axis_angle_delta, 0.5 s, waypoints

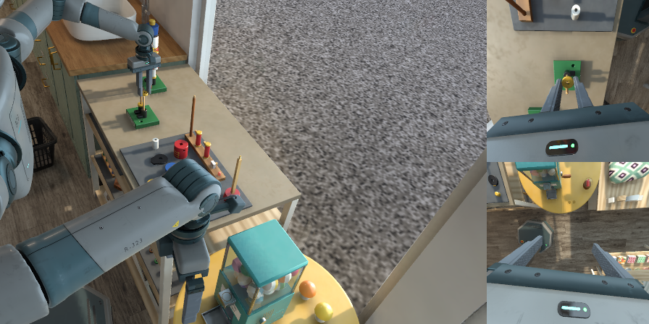R 408 -495 483, 0 0 -100, 0 -100 0, 128. L 515 605 169, 0 -1 -100, -93 -36 1, 29. Base. Camera 284 -872 1168, 35 66 -67, 93 -33 16

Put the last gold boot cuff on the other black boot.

right position: 0.0 0.0 0.0; rotation: 0.11 -0.89 -0.44 0.1
left position: 0.0 1.3 -1.1; rotation: 0.93 -0.37 0.02 0.4; gripper: 0.0
base: 0.0 0.0 0.0
